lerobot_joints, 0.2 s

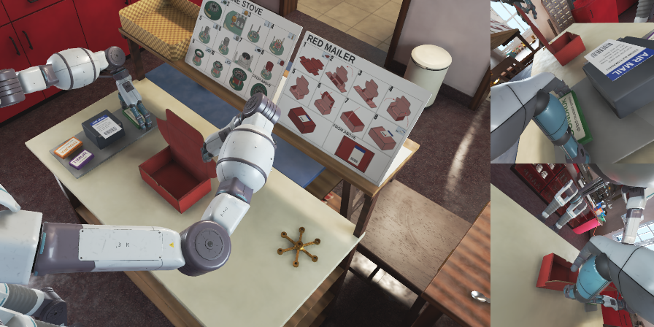R joints 70 34 -51 73 104 -105 -129, 704 -168 238, 14 39 -91, -93 38 2, 21, tips 21 29 153, 22 87 155, 9 55 93. L joints 63 36 -52 43 99 -82 -102, 745 383 25, 0 -2 -100, 8 100 -2, 119, tips 21 25 146, 29 -135 151, 6 -137 151. Torso joints 547. Base. Camera 85 -883 1302, 47 45 -76, 69 -73 0
{"right_j1.pos": 69.5, "right_j2.pos": 33.7, "right_j3.pos": -51.2, "right_j4.pos": 72.6, "right_j5.pos": 103.9, "right_j6.pos": -104.9, "right_j7.pos": -129.1, "right_grip.pos": 18, "right_thumb_x.pos": 21.0, "right_thumb_y.pos": 29.2, "right_thumb_z.pos": 153.1, "right_index_x.pos": 22.3, "right_index_y.pos": 87.0, "right_index_z.pos": 154.7, "right_middle_x.pos": 8.7, "right_middle_y.pos": 54.6, "right_middle_z.pos": 92.9, "left_j1.pos": 63.2, "left_j2.pos": 36.2, "left_j3.pos": -51.7, "left_j4.pos": 43.0, "left_j5.pos": 98.6, "left_j6.pos": -82.0, "left_j7.pos": -101.8, "left_grip.pos": 100, "left_thumb_x.pos": 21.1, "left_thumb_y.pos": 24.6, "left_thumb_z.pos": 145.7, "left_index_x.pos": 29.4, "left_index_y.pos": -135.5, "left_index_z.pos": 150.9, "left_middle_x.pos": 5.7, "left_middle_y.pos": -136.8, "left_middle_z.pos": 151.5, "t1.pos": 546.9, "forward.pos": 0.0, "left.pos": 0.0, "turn_left.pos": 0.0}

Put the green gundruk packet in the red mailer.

{"right_j1.pos": 69.6, "right_j2.pos": 33.7, "right_j3.pos": -51.2, "right_j4.pos": 72.6, "right_j5.pos": 103.8, "right_j6.pos": -104.9, "right_j7.pos": -129.1, "right_grip.pos": 18, "right_thumb_x.pos": 21.0, "right_thumb_y.pos": 29.0, "right_thumb_z.pos": 153.1, "right_index_x.pos": 22.0, "right_index_y.pos": 86.9, "right_index_z.pos": 154.6, "right_middle_x.pos": 8.6, "right_middle_y.pos": 54.7, "right_middle_z.pos": 93.1, "left_j1.pos": 63.2, "left_j2.pos": 36.1, "left_j3.pos": -51.7, "left_j4.pos": 42.9, "left_j5.pos": 98.6, "left_j6.pos": -82.0, "left_j7.pos": -101.9, "left_grip.pos": 100, "left_thumb_x.pos": 21.1, "left_thumb_y.pos": 20.7, "left_thumb_z.pos": 147.7, "left_index_x.pos": 29.5, "left_index_y.pos": -128.4, "left_index_z.pos": 153.9, "left_middle_x.pos": 5.7, "left_middle_y.pos": -130.3, "left_middle_z.pos": 154.3, "t1.pos": 546.8, "forward.pos": -0.1, "left.pos": 0.0, "turn_left.pos": 0.0}
